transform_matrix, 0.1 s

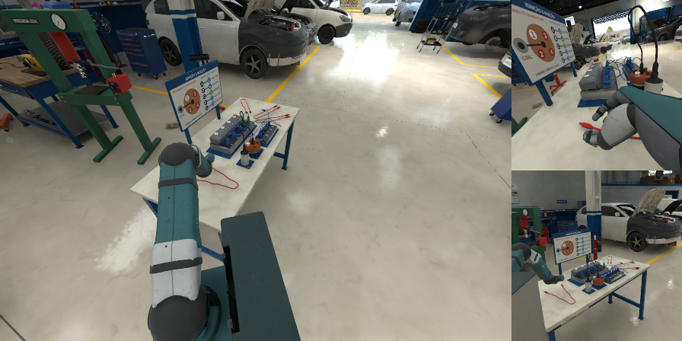R 54 -749 911, 51 -59 -63, -76 -65 0, 13, tips 15 27 124, 15 67 126, 6 44 74. Base. Head -103 45. Camera -78 94 1628, -16 -69 -71, -98 22 0
matrix: 0.407 -0.758 0.509 0.054 -0.475 -0.652 -0.591 -0.749 0.780 -0.001 -0.626 0.911; gripper: 0.013; thumb: 0.015 0.027 0.124; index: 0.015 0.067 0.126; middle: 0.006 0.044 0.074
base: 0.000 0.000 0.000
head: -1.793 0.788

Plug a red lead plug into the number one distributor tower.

matrix: 0.380 -0.781 0.496 0.032 -0.473 -0.625 -0.621 -0.773 0.795 0.002 -0.607 0.871
